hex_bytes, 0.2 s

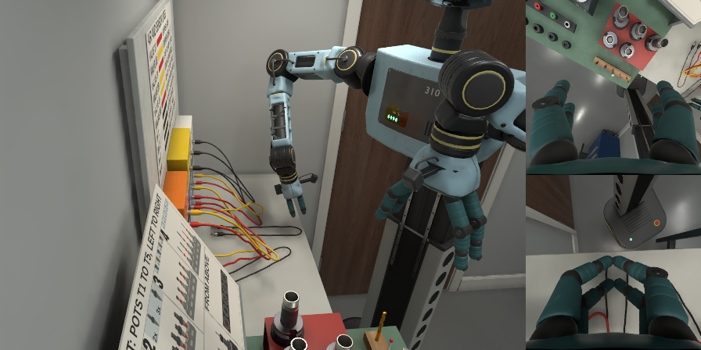R 160 766 1105, 31 95 3, 9 0 -100, 0, tips 19 -8 130, 19 7 129, -19 8 129, -19 -7 129. L 257 342 459, 0 100 0, -60 0 80, 112, tips 19 66 131, 19 -66 131, -19 -66 131, -19 66 131. Base. Camera 1646, 3 49 87, 100 -5 0

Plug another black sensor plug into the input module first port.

7F781B829800800800FFF8007E380080081C80580081E8068007D9801800800800800800800000800800800800800800800800800800800800800800800
